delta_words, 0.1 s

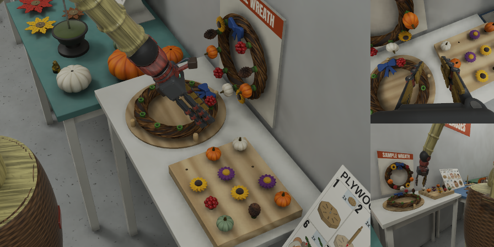R 16 1050 1146, 56 83 4, 7 0 -100, 51. Base. Camera 1151, -2 69 72, 100 3 0

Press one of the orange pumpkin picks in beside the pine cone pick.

R right 11 down 7 near 50 cw 8 open 7 B500500500
